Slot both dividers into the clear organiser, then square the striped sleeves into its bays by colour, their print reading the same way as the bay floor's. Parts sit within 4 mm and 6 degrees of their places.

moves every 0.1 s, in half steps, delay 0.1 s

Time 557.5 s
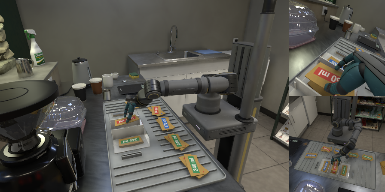C524 R476605431459590487471501596025t513514605i513566605m505538553e583565427

R499500506500504500500i500497500m500499503
hold
Rm500500502
hold
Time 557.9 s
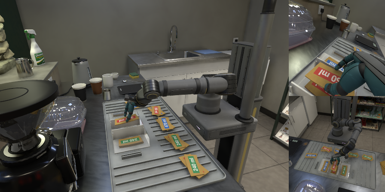C524 R476605432459590488474501596025t513514604i513566605m505537556e582565427

R498510503500502500500
R496530503501504498500e495500502
R496550503e491504500
R497560501e494506499
R499560502500502500500e494506499
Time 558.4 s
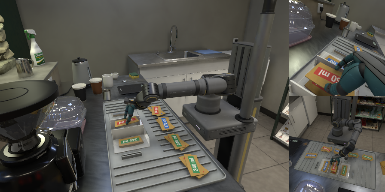C524 R476609432459591489475500597025t513514604i513566605m505537556e581566427

R499552502e496504500
R499540502
R499526502
R501514503
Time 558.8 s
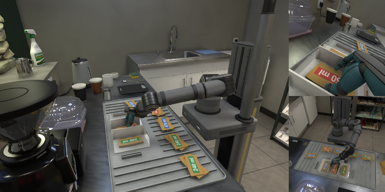C524 R476618432459591490476500597025t513514604i513566605m505537556e580567427

R501506503
R499502502499500497500m500500501
R499500502500500496500t500501500i500498500m500499503
R497498501500500496500t500499500i500500499m500500505
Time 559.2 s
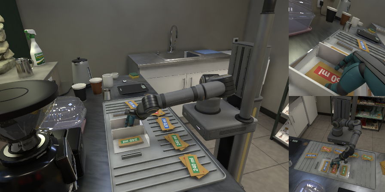C524 R476620432460591490476500597025t513514604i513566605m505537557e580568427

R499498502t500498500i500501500m500500505
Rm500500503
hold
hold
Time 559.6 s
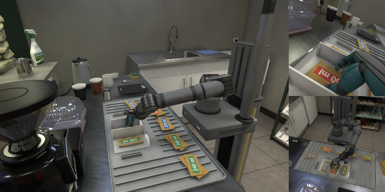C524 R476620432461592490476501597027t513512604i513567605m505537562e579567427

R499484502
R499468502500498500500
R503448499500494500500
R508436493500486500500
R531434478495474504500
